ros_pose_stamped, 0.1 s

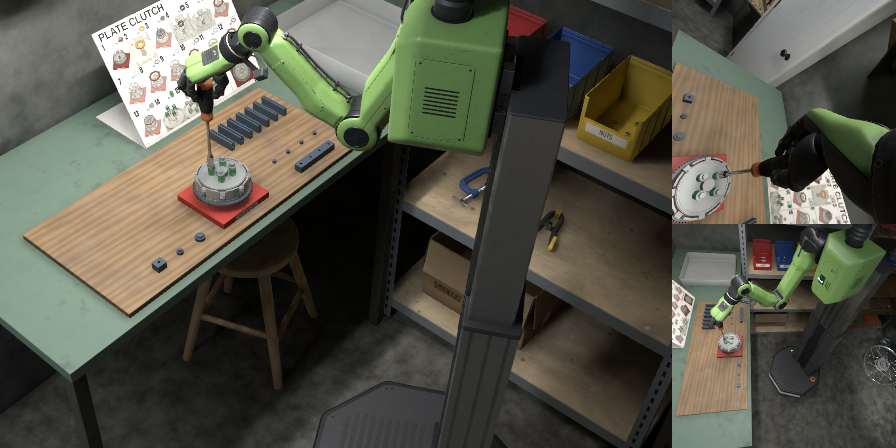R 545 -191 1166, 16 -34 -93, 92 39 1, 23, tips 16 25 124, 24 60 125, 6 68 125, -11 43 56. Base. Camera -8 1325 2317, 12 -72 -69, -98 -20 4
pose: {position: {x: 0.5447, y: -0.1913, z: 1.1656}, orientation: {x: 0.544, y: 0.818, z: -0.100, w: 0.162}}
gripper: {position: 0.0233}
thumb: {thumb_x: 0.0160, thumb_y: 0.0252, thumb_z: 0.1244}
index: {index_x: 0.0238, index_y: 0.0595, index_z: 0.1252}
middle: {middle_x: 0.0059, middle_y: 0.0676, middle_z: 0.1248}
ring: {ring_x: -0.0107, ring_y: 0.0427, ring_z: 0.0555}
base: {forward: 0.0000, left: 0.0000, turn_left: 0.000}

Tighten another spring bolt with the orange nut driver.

pose: {position: {x: 0.5461, y: -0.1913, z: 1.1661}, orientation: {x: 0.580, y: 0.799, z: -0.089, w: 0.128}}
gripper: {position: 0.0086}
thumb: {thumb_x: 0.0172, thumb_y: 0.0401, thumb_z: 0.1205}
index: {index_x: 0.0226, index_y: 0.0524, index_z: 0.1236}
middle: {middle_x: 0.0059, middle_y: 0.0599, middle_z: 0.1222}
ring: {ring_x: -0.0108, ring_y: 0.0428, ring_z: 0.0556}
